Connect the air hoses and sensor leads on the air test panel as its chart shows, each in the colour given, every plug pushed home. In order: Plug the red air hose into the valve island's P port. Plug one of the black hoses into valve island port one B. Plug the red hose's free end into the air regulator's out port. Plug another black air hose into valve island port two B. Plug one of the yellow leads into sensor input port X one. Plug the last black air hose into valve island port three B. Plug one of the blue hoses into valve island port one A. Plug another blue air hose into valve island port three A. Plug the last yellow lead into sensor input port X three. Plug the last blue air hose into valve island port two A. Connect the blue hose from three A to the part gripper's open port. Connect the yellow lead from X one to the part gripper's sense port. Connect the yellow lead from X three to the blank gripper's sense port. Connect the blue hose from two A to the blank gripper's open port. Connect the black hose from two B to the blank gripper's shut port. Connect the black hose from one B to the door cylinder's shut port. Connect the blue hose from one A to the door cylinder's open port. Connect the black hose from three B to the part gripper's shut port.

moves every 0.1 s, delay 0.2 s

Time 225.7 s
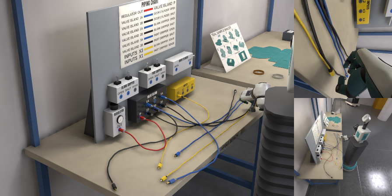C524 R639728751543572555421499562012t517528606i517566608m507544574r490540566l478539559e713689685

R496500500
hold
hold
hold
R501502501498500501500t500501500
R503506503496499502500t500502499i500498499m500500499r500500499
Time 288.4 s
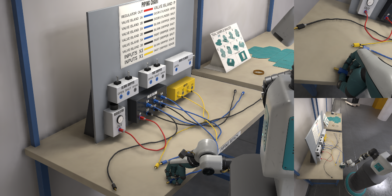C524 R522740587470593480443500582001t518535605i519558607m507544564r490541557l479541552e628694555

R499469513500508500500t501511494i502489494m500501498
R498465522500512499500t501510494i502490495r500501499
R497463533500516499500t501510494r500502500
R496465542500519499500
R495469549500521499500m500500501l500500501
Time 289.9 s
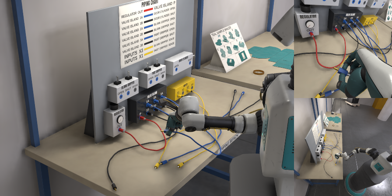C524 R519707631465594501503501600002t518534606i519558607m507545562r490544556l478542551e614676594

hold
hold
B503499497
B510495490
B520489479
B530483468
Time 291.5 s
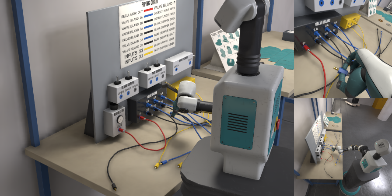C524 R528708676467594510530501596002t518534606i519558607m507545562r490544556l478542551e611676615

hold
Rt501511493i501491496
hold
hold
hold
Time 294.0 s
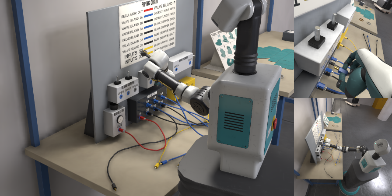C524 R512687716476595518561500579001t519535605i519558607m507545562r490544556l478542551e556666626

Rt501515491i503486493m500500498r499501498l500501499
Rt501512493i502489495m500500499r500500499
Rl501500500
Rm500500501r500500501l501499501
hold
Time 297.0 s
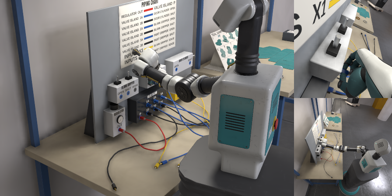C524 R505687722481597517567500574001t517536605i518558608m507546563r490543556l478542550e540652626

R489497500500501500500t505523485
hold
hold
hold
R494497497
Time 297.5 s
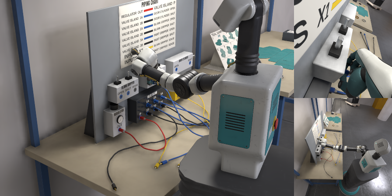C524 R504687722481597517569500572000t516536605i518558608m507546563r490543556l478542550e538649626

R497497496
R500497495
R502497494
R501497494
R501497494
hold
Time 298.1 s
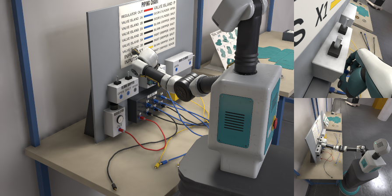C524 R505687722481597518569501573001t517536605i518558608m507546563r490543556l478542550e540652626

hold
hold
R501497497
hold
hold
hold
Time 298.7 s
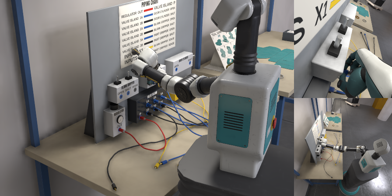C524 R505687722481597517568501573001t518536605i518558608m507546563r490543556l478542550e540652626

Rt501515491i503484490
Rt500503499i500497499
Rt500498500i500501500
Rt500496501i499503499
R502498497t500493500i499507499m500499502r500499501l500499501
Rt500492501i499507499m500499505r500499502l501497503
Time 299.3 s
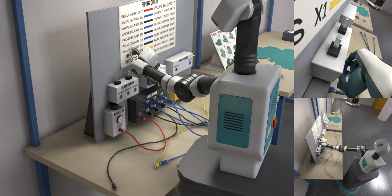C524 R505687722481597517568500573003t517535606i518560609m507546563r490543556l478542550e540652626

Rt500496500m500500506r500498506l500499504
Ri500501500m499500506r500499504l500499503
R501497498t500501500i500499500m499500505r500497504l501500505
R503494496m500499505r500498503
R504490493r500499503l501500504
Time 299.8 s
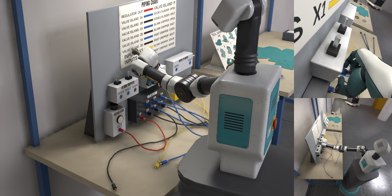C524 R505687721481597517568500573014t517527606i517568608m507545569r490541561l478540554e540652626

R506485490501499500500l500500502
R507482486500496501500r500501501
R508480480500493501500r500501501
R507482474500489501500r500501501
R505486467500485501500r500501501
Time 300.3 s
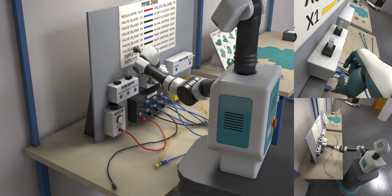C524 R507683719480596518567500574012t517528607i517567608m507544574r490539564l479539559e544657626

R503490462499482501500
R502494459499480501500
R501497458499479501500
R500501458499478501500
R500504459499478501500
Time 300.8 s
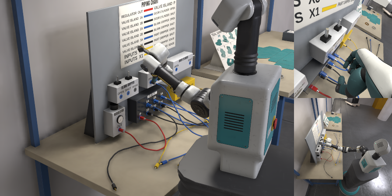C524 R509677704475596512547501588012t517528606i517567608m507544574r490540566l479539559e559669624

R500509461499478501500
R500514462499479501500
R500518464499479502500
R500522465499478502500
R500524466499478502500
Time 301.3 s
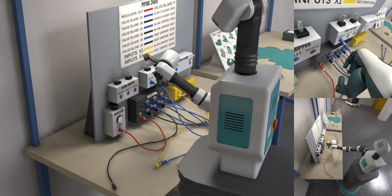C524 R509681685471596502514502599012t517528606i517567608m507544574r490541566l479539559e578677622

R499524466499478502500
R499524466500478502500
R499524467500478501500
R499525467499479501500
R498525467499479502500
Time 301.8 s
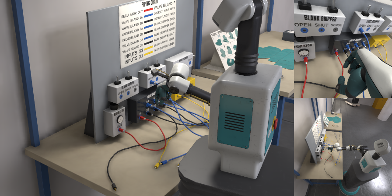C524 R509692668470595491478502598012t517528606i517567608m507544574r490541566l479539559e599676620

R498525467499479502500
R499525467500479502500
R499524467500479501500
R499525467500479501500
R498525466499478501500
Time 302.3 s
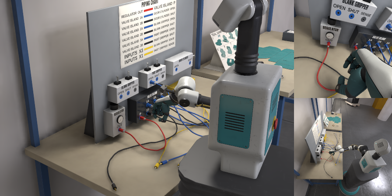C524 R509705652473594480446502584012t517528606i517567608m507544574r490541566l479539559e611676616

R498525467499479502500
R498524467499479502500
R499524467500479501500
R499524467500479501500
R499523469500480501500
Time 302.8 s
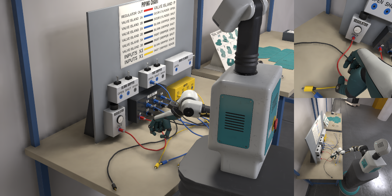C524 R509717636480594472420501560012t517528606i517567608m507544574r490541566l479539559e614681608

R498520473499483501500
R499515479500487501500
R499510485500490501500
R499506490500494500500
R499502495
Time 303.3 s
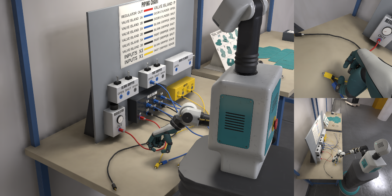C524 R509728623487593466406500534012t517528606i517567608m507544574r490541566l479539559e612687599

hold
hold
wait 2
R498500500
hold
hold
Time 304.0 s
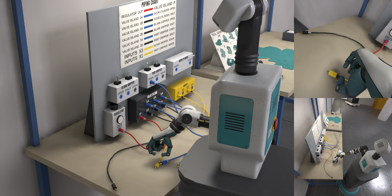C524 R509729620489593466404500529012t517528606i517567608m507544574r490541566l479539559e611688598

hold
R498503496
R497508493
R495514489500501500500
R495517488500502500500
R495518489
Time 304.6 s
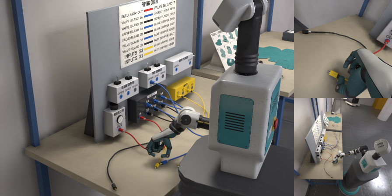C524 R509731619489593466404500529012t517528606i517567608m507544574r490541566l479539559e610689596

R497516492
R498512495
R499508498
hold
hold
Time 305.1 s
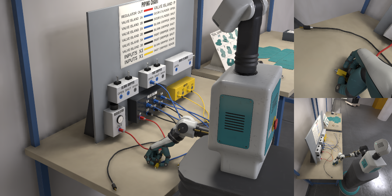C524 R507739615489593466405500531012t517528606i517567608m507544574r490541566l479539559e606694587

hold
Rt500505500i501495500
R500501499
Ri501495500
Ri500495500
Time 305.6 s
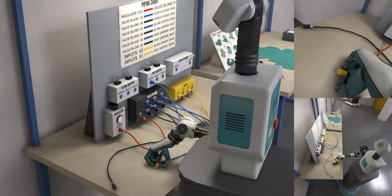C524 R507740615488593466405499531009t518530606i518564608m507544574r490541566l479539559e606694586

Ri500495500
Rt499501499i500496498
Rt501512494i503488493m500500498r500500498l500500498
R500501499t502521488i504481487m500500497r500500497
Rt503523487i504480486m500500497r500500497l501500497
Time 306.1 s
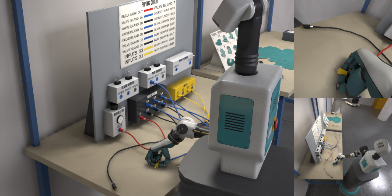C524 R507740615488593466405499531004t518532606i518559607m507544574r490541566l479539559e606694586

Rt503524486i503479487m500500497r500500497
Rt503524486m500500497r500500497l501501498
Rt503524485m500500497r500500497l500500498
Ri505479485m500500497r500500497l500500498
hold
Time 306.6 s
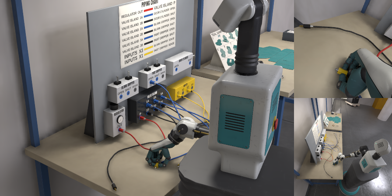C524 R507740615488593466405499531001t518534605i519557607m507544569r490540561l479540555e606694586

R499498499m500500497r500501497l500501498
R499494500
R499487501500501500500t503522486i505479486m500500497l500501498
R500480502500503500500t503518489i504483489m500501497r499501498l500501498
R502473506500506500500t502514492i503487492
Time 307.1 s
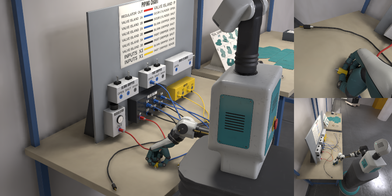C524 R507739615489593466405500531001t518535606i519557607m507544565r490541557l479541552e606694586

R504467512500509499500t501510494i502490495m500501498
R507465521500513499500r500502499l500501499
R509465528500516500500m500501500r500502500
R512467536500519500500
R513469540500520500500
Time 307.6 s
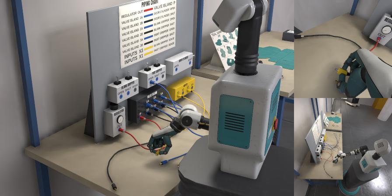C524 R509726621484593468410500544002t518534606i519558607m507545561r490543555l478542550e611690594

R514472543500521499500m500499501l500499501
R513474542500520500500t502512493i502488494
R511477537500518500500i502489494
R509480531500515500500t501511494i502490495l501500500
R506485522500511500500t501511494
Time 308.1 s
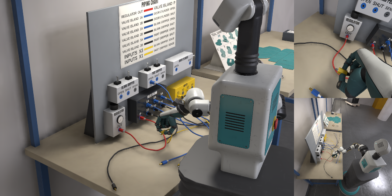C524 R515712641475593475429500570002t518534606i518558607m507545562r490544556l478542551e623669615

R503490514500507500500
R501495506500504500500
hold
hold
hold
